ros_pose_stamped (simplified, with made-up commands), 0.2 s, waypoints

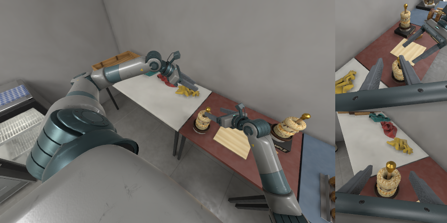R 634 111 268, 44 70 -56, 85 -53 0, 100. L 604 267 408, 58 -58 -58, -71 -71 0, 44. Base. Camera 114 52 810, 48 41 -78, 64 -77 0
right_pose: {position: {x: 0.6340, y: 0.1113, z: 0.2675}, orientation: {x: -0.773, y: -0.428, z: -0.410, w: 0.227}}
right_gripper: {position: 0.1000}
left_pose: {position: {x: 0.6036, y: 0.2671, z: 0.4083}, orientation: {x: 0.821, y: -0.339, z: 0.424, w: 0.176}}
left_gripper: {position: 0.0439}
base: {forward: 0.0000, left: 0.0000, turn_left: 0.000}

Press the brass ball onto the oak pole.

right_pose: {position: {x: 0.6081, y: 0.0704, z: 0.2977}, orientation: {x: -0.773, y: -0.428, z: -0.408, w: 0.228}}
left_pose: {position: {x: 0.6037, y: 0.2674, z: 0.4081}, orientation: {x: 0.821, y: -0.339, z: 0.424, w: 0.176}}
base: {forward: 0.0000, left: 0.0001, turn_left: 0.000}
